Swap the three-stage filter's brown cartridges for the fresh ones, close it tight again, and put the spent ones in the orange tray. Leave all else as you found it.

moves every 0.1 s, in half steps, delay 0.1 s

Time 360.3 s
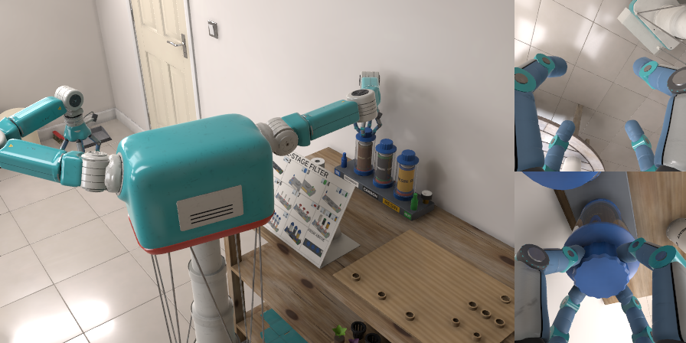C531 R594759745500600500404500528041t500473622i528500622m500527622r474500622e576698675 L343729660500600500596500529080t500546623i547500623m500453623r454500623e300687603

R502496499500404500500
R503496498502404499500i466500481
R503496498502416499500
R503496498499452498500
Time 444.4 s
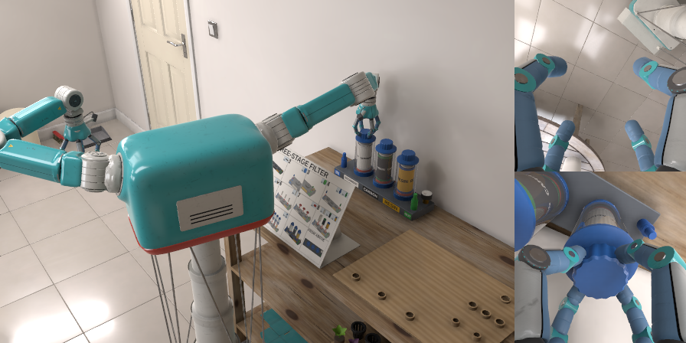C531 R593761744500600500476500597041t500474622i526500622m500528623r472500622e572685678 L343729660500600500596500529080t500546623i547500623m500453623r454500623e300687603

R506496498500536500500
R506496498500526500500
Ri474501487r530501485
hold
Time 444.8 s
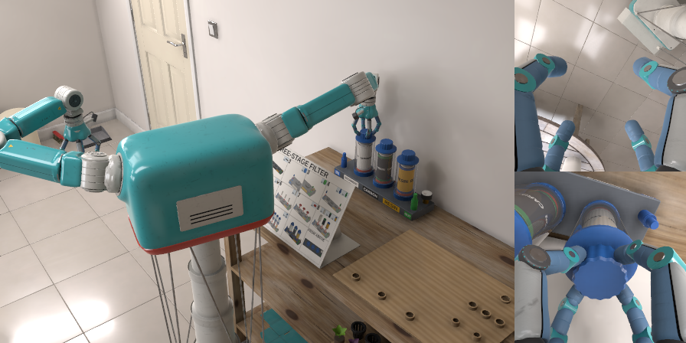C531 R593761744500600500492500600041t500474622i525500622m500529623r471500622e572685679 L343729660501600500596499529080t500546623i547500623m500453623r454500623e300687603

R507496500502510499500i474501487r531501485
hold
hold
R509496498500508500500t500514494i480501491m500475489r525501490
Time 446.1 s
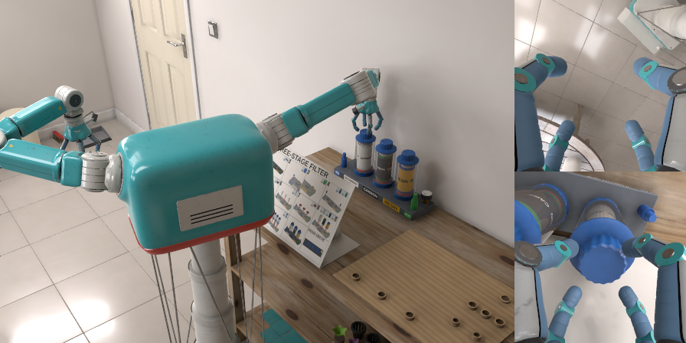C531 R593753744500600500492500600061t500464623i537500623m500538623r463500623e572682676 L343729660500600500596500529080t500546623i547500623m500453623r454500623e300687603

R449462486500462500500t500490500
R438468484500462500500t500495500i505500500m500505500
R433472481500462500500
R430476481500462500500
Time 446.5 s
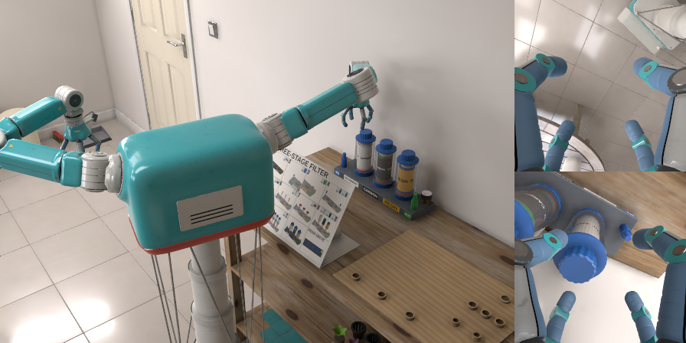C531 R580746741501600500464500593079t500454623i546500623m500546623r454500623e574678669 L343729660500600500596500529080t500546623i547500623m500453623r454500623e300687603

R428480482498464501500
R428484482498464501500
R428486482500462500500
R430488481500462500500
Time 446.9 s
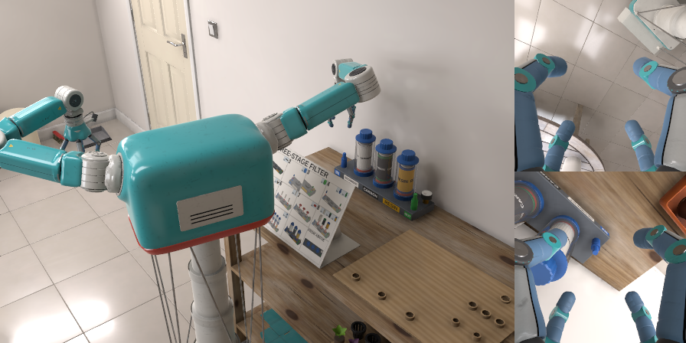C531 R564743737501600500439500579079t500454623i546500623m500546623r454500623e574675666 L343729660500600500596500529080t500546623i547500623m500453623r454500623e300687603

R431490482498464501500
R437492483498464501500
R448494487501462502500
R464496489501464502500
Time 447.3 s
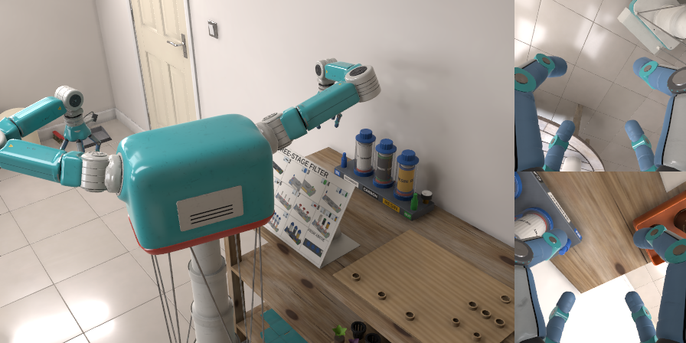C531 R550741733500600500419500559079t500454623i546500623m500546623r454500623e574675666 L343729660500600500596500529080t500546623i547500623m500453623r454500623e300687603

R482498493500478500500
hold
R500498500
hold
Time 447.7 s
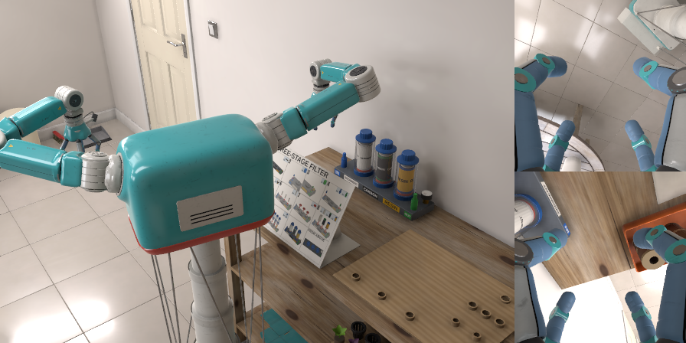C531 R548741733500600500414500551079t500454623i546500623m500546623r454500623e574675666 L343729660500600500596500529080t500546623i547500623m500453623r454500623e300687603

hold
hold
hold
hold
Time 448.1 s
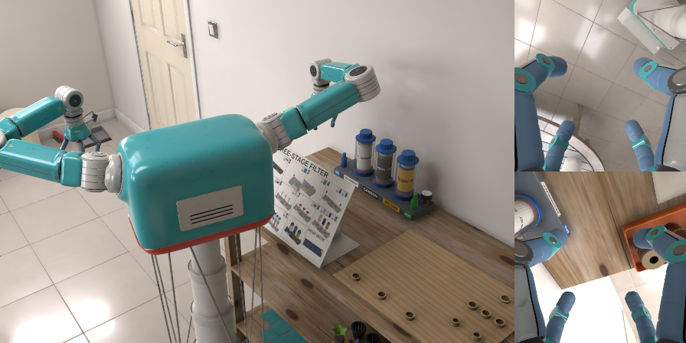C531 R548741733500600500414500551079t500454623i546500623m500546623r454500623e574675666 L343729660500600500596500529080t500546623i547500623m500453623r454500623e300687603

hold
hold
hold
hold
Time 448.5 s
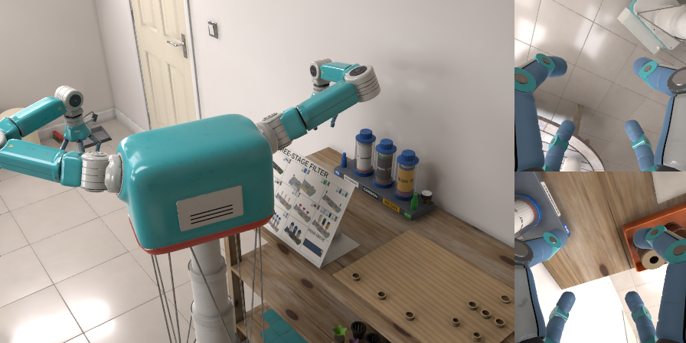C531 R548741733500600500414500551079t500454623i546500623m500546623r454500623e574675666 L343729660500600500596500529080t500546623i547500623m500453623r454500623e300687603

done
